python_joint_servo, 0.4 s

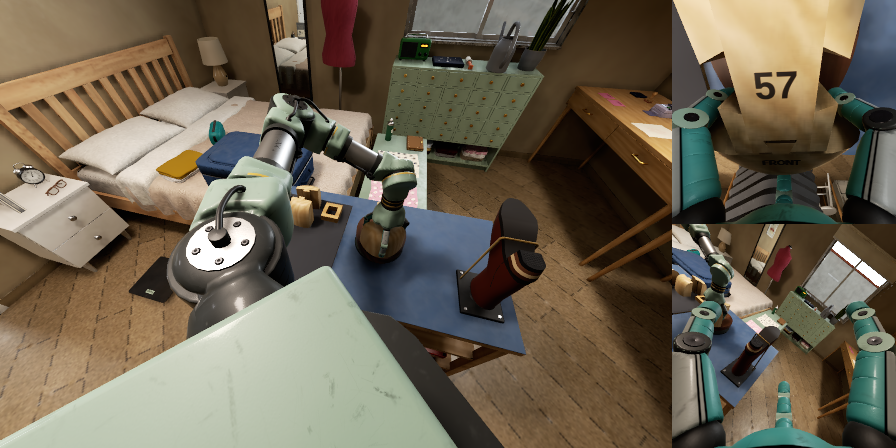R joints 37 58 -11 125 -85 52 -127, 462 -170 489, 43 90 -7, 90 -43 6, 142, tips 0 -82 147, 71 41 147, -71 41 147. L joints 90 62 -115 109 -120 78 11, 426 356 116, -1 -1 -100, 97 -24 -1, 105, tips 0 60 147, 52 -31 147, -52 -30 147. Torso joints 436. Base. Head 58 49. Camera 67 66 688, 35 56 -76, 85 -53 0
right.servo_j([0.641, 1.013, -0.199, 2.189, -1.483, 0.911, -2.218])
right.gripper.move(0.142)
right.move_thumb(0.000, -0.082, 0.147)
right.move_index(0.071, 0.041, 0.147)
right.move_middle(-0.071, 0.041, 0.147)
left.servo_j([1.570, 1.089, -2.003, 1.896, -2.088, 1.366, 0.199])
left.gripper.move(0.105)
left.move_thumb(0.000, 0.060, 0.147)
left.move_index(0.052, -0.031, 0.147)
left.move_middle(-0.052, -0.030, 0.147)
torso.move(0.436)
base.move(0.000, 0.000, 0.000)
head.move(1.008, 0.854)

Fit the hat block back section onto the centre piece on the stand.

left.servo_j([1.643, 1.110, -1.992, 1.926, -2.067, 1.446, 0.160])
left.move_thumb(0.000, 0.061, 0.147)
left.move_middle(-0.053, -0.030, 0.147)
